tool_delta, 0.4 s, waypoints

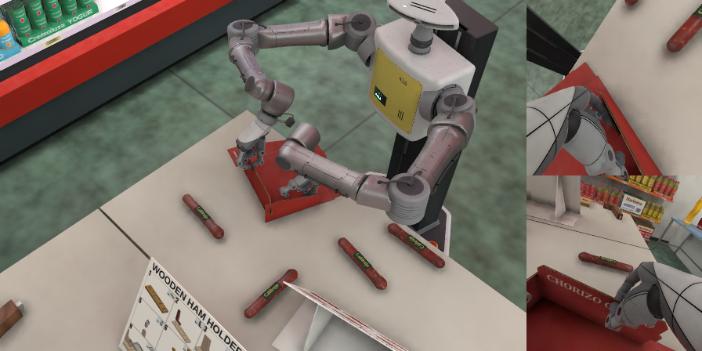R -23 1426 1246, 12 97 -23, -92 2 -38, 0, tips 21 56 119, 19 70 122, 7 48 68, -11 47 61. L 91 1464 1154, -53 82 -21, -75 -57 -33, 28, tips 15 -20 122, 16 -82 124, 7 -47 80, -11 -44 72. Base. Camera 1512, 0 76 65, 100 0 0

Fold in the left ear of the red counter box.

R499501508501500500500t502517491i503481491m500500500r500500500 L504501501500501501499t500500501i500501499m500500500r500500500 B500500500
